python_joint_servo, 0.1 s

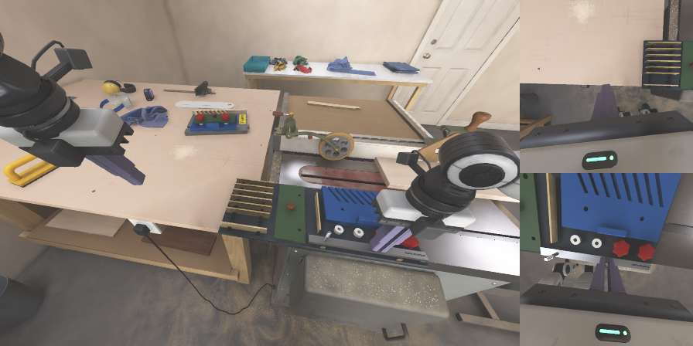R joints 77 73 -76 133 89 -94 68, 329 -283 968, 0 0 -100, -16 -99 0, 7. L joints 97 64 -69 127 93 -102 63, 408 260 1113, 31 0 -95, 0 -100 0, 0. Torso joints 401. Base. Head 0 44. Camera 152 0 1374, 72 0 -69, 0 -100 0
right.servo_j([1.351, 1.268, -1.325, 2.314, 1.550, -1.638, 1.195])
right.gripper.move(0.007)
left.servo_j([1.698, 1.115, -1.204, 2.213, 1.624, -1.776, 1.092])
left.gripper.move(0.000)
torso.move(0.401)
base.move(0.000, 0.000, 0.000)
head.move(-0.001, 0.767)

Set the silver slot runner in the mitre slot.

right.servo_j([1.390, 1.273, -1.288, 2.311, 1.609, -1.682, 1.191])
right.gripper.move(0.000)
left.servo_j([1.698, 1.116, -1.204, 2.214, 1.625, -1.775, 1.092])
head.move(0.001, 0.767)
